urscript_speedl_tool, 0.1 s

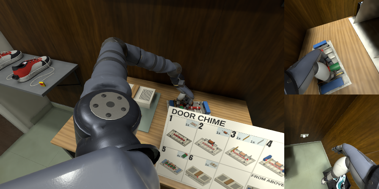R 623 210 -84, 0 100 0, 93 0 36, 96, tips 15 -12 123, 21 106 124, 4 106 125, -13 107 122, -28 104 102. L 221 585 480, -20 94 -28, -98 -19 5, 10, tips 15 -28 124, 15 -62 125, 7 -45 63, -11 -42 56, -22 -42 51. Head 69 45. Camera 1412, 0 71 71, 100 0 0

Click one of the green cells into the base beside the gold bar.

speedl(in_tool([0.000, 0.000, 0.000, 0.00, 0.00, 0.00]), a=5) # right
rq_move(0) # right
set_thumb([0.000, 0.000, 0.000]) # right
set_index([0.000, 0.000, 0.000]) # right
set_middle([0.000, 0.000, 0.000]) # right
set_ring([0.000, 0.000, 0.000]) # right
set_little([0.000, 0.000, 0.000]) # right
speedl(in_tool([-0.007, -0.003, 0.031, 0.00, 0.00, 0.00]), a=5) # left
rq_move(255) # left
set_thumb([0.000, 0.000, 0.000]) # left
set_index([0.000, 0.000, 0.000]) # left
set_middle([0.000, 0.000, 0.000]) # left
set_ring([0.000, 0.000, 0.000]) # left
set_little([0.000, 0.000, 0.000]) # left
set_head([0.00, 0.00])
